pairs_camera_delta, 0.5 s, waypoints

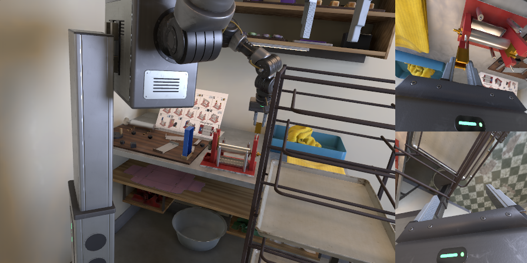R 270 -203 603, -10 94 32, 45 33 -83, 110. L 284 -39 1339, -1 79 61, -97 -16 19, 27. Base. Camera 1423, 10 -94 -32

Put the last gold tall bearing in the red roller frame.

R: position x=-1 y=-1 z=+1 | L: position x=-5 y=+45 z=+14 rotation rx=+0.2 ry=+1.0 rz=+0.6 grip=-26 | base forward=+0 left=+0 turn_left=+0.0
